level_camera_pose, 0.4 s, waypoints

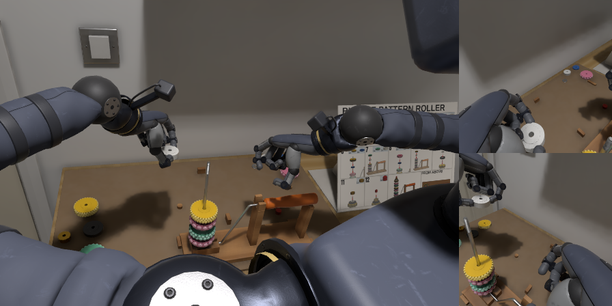R 129 459 561, -38 89 -26, -56 0 83, 26, tips 16 18 106, 16 75 107, 6 44 74, -10 40 66, -21 39 60. L -68 427 566, 45 89 -2, -5 0 -100, 18, tips 17 -24 107, 17 -68 108, 6 -45 63, -10 -43 56, -22 -42 51. Base. Camera 670, 7 58 81, 99 -11 0
R532615390462589474444500583026t500500500i500500500m500500500r500500500l500500500 L483607391545589498495500400018t500500500i500500500m500500500r500500500l500500500 B500500500

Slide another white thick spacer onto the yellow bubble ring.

Rt499499501r500500499 L494597381544589491481500402003t501489495i502513494l501500500
